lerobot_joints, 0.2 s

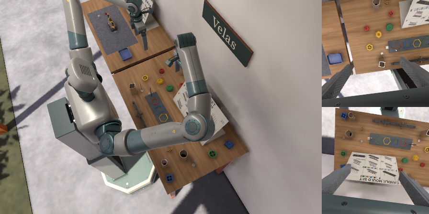R joints 124 28 -87 98 123 -103 75, 508 -98 1416, 0 -1 -100, 0 100 -1, 128. L joints -17 135 30 120 131 -74 43, 446 330 1323, 0 -1 -100, 0 -100 1, 128. Torso joints 842. Base. Camera 187 -624 2335, 15 43 -89, 90 -43 -6
{"right_j1.pos": 123.6, "right_j2.pos": 28.0, "right_j3.pos": -87.2, "right_j4.pos": 98.3, "right_j5.pos": 122.7, "right_j6.pos": -103.1, "right_j7.pos": 74.9, "right_grip.pos": 100, "left_j1.pos": -16.8, "left_j2.pos": 135.2, "left_j3.pos": 29.5, "left_j4.pos": 120.2, "left_j5.pos": 130.7, "left_j6.pos": -74.2, "left_j7.pos": 43.1, "left_grip.pos": 100, "t1.pos": 842.3, "forward.pos": 0.0, "left.pos": 0.0, "turn_left.pos": 0.0}

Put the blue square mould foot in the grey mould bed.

{"right_j1.pos": 123.4, "right_j2.pos": 28.3, "right_j3.pos": -87.2, "right_j4.pos": 98.1, "right_j5.pos": 122.6, "right_j6.pos": -103.2, "right_j7.pos": 74.5, "right_grip.pos": 100, "left_j1.pos": -17.2, "left_j2.pos": 135.8, "left_j3.pos": 29.8, "left_j4.pos": 119.9, "left_j5.pos": 130.9, "left_j6.pos": -74.0, "left_j7.pos": 43.1, "left_grip.pos": 100, "t1.pos": 842.3, "forward.pos": 13.1, "left.pos": -27.7, "turn_left.pos": 0.3}
